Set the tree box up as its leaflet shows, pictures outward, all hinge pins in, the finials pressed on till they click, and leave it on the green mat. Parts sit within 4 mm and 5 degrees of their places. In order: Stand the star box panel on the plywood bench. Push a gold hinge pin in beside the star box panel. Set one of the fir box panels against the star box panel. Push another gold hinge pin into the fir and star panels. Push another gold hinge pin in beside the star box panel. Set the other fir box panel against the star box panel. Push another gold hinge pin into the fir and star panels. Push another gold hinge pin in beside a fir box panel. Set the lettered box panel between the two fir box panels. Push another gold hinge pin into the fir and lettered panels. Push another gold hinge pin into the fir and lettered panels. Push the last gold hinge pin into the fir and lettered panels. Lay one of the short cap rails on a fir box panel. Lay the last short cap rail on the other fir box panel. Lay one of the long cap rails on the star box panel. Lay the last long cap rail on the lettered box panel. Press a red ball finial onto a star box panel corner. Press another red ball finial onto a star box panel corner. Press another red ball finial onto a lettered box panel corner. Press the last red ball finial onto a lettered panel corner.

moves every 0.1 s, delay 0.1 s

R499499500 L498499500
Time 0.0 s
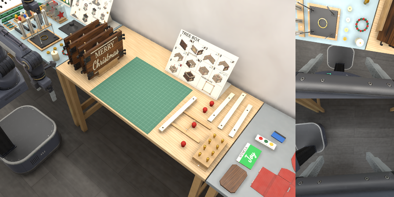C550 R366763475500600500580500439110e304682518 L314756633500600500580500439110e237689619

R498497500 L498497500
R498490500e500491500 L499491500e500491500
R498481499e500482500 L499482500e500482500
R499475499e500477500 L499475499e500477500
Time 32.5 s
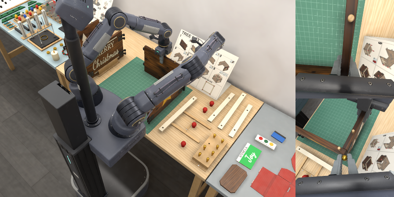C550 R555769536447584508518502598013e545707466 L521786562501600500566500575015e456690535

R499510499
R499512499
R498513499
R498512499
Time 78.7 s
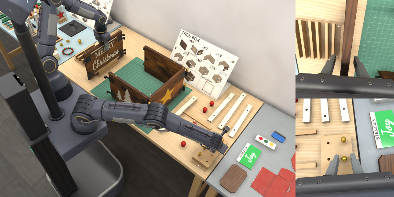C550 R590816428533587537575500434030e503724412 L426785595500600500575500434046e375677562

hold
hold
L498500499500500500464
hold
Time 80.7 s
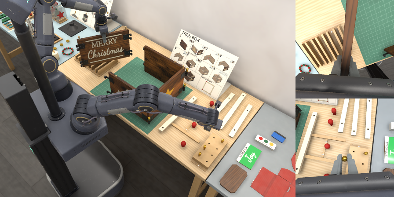C550 R574786447521587544591499458013e492698416 L429769592500600500528500404015e368673558

R459472545499478501500 L504498495500529500500
R459472545499478501500 L504498495500529500500
R459472545499478500500 L504497494500529500500
R460472544499478500500 L504498494500528500500
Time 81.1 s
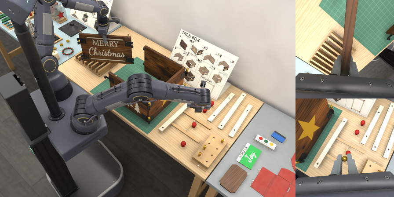C550 R557774467505588546599500490013e486688420 L431769590500600500483500401015e368674559

R459472544499478500500 L505498494500529500500
R459472544499478500500 L505498495500529499500
R460472543499479500500 L504497495500529499500
R461472543499479500500 L504497495500529500500
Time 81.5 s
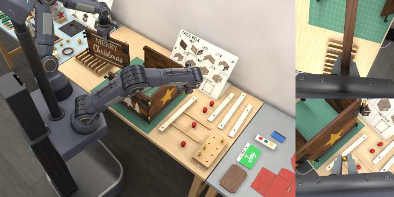C550 R539761488489589543597499526013e480681427 L434769588500600500439500421015e368675561

R460472543499478500500 L504497494500529500500
R460473542499478500500 L505497494500529500500
R460472543500478500500 L505498494500530500500
R463474540500480500500 L504498494500529500500
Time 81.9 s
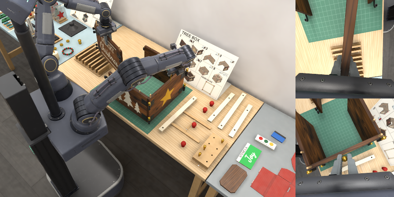C550 R522750507476590536583500556013e479680435 L436769585500600499410499456015e369677563

R467477535499483500500 L504498495500528499500
R474482526499486499500 L505497494500529499500
R483488517500491500500 L505497494500529500500
R491494508501496500500 L505497493501529500500
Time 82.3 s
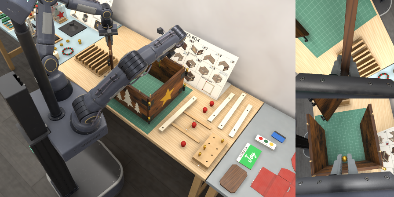C550 R510741521469591528568500573013e480680443 L438769583500600499400500498015e369678565

R497497502 L507499491500529500500
R499499499500500500500 L514504485500529500500
L523509478500529500500
L530514471500525499500
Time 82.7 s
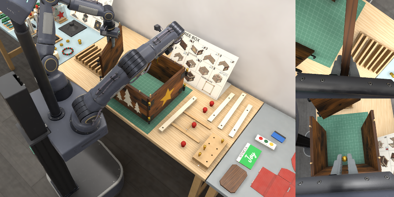C550 R508740523468591528566500575013e480680443 L443771579500600500409500541015e374681568

L532517469500521499500
L527519473500515500500
L517518483500507500500e523516507
L510518489499503500500e516514507
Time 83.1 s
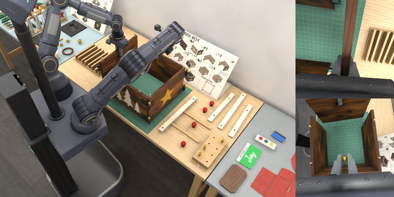C550 R509740522468591528566500575013e480680443 L455779567500600500424500565015e385687570

L505515493
L502509496
hold
hold
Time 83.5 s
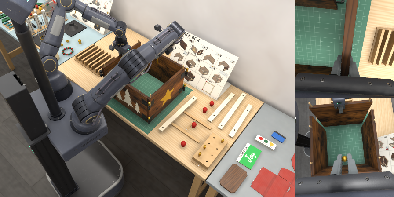C550 R509740522468591528566500575013e480680443 L458785565500600499425500566015e388690571

hold
R499499499 L502498497
L505499494501500499500
L507499493
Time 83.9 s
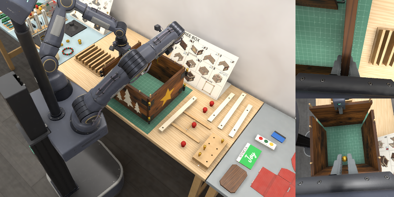C550 R509740522468591528566500575013e480680443 L459785564500600499425500566015e389690571

L506499493
L506498493
L507497493
L507497493
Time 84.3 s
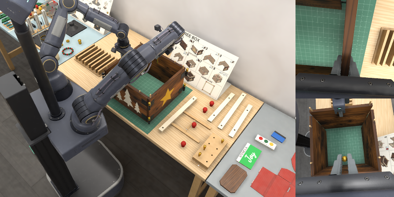C550 R509740522468591528566500575013e480680443 L462786561500600500425500566015e392691570

L506497493
L505498494
L504498496
hold
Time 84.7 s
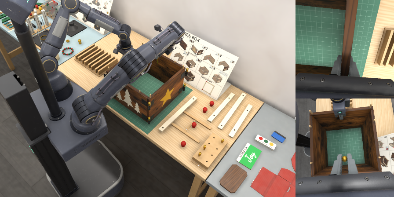C550 R509740522468591528566500575013e480680443 L465786559500600500425500566015e395691569

L500497499
L499497499500500500500
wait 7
L500498499
hold
hold
L499500499500500500531
hold
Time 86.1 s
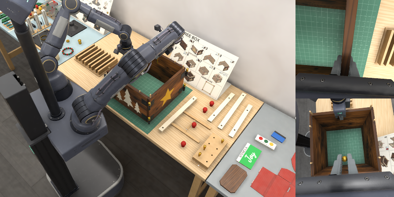C550 R509740522468591528566500575013e480680443 L465786558500600500425500566015e395692569

hold
hold
hold
hold
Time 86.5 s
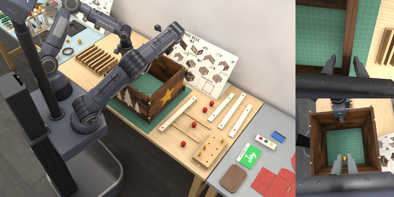C550 R509740522468591528566500575013e480680443 L465786558500600500425500566046e396692569

R493497500500504500500 L499493500
R484495502500510500500 L499480499
R473491503501518500500 L498466499
R464488504501524500500 L497456500500499500500
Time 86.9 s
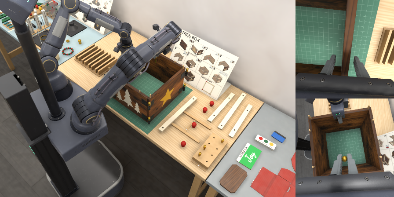C550 R505739523471591531574500568013e478678441 L465781558500600500425500566046e395690568

R460487504501528500500 L488458503500493500500
R459487505501529501500 L474470508500484500500
R459487505501529501500 L462483512500476500500
R459487504501529500500 L456493513500472500500
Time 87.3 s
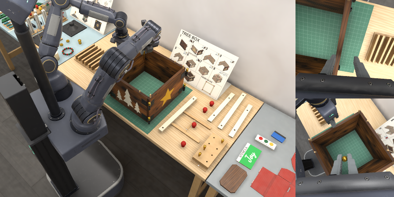C550 R488734525486590541594500533013e463669433 L458766560500600500416500554046e386683565

R459489503501529500500 L454498514500471500500
R460491503501529501500 L454500514500470500500
R462495503502530501500 L454500514500470500500
R463502502502530500500 L455499514500471501500
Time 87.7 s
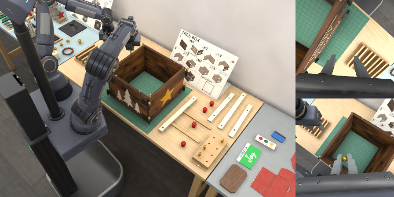C550 R470730527507589545599500486013e451664425 L437765568501600500400501508046e366673559

R463510501501530500500 L455499514500471501500
R465516501501529500500 L455500513500471500500
R466522501501530500500 L454500514500471500500
R467524500501529500500 L456499513500472500500
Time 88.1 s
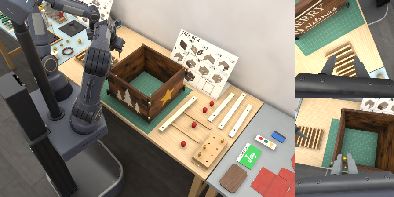C550 R455737528526588539584499446013e449663431 L418765574501600500406501465046e353669551

R467525500501530500500 L455499513500471501500
R467524500501530500500 L455499513500471501500
R466525499501530500500 L455499513500471500500
R466525498501529499500 L456499513500471500500
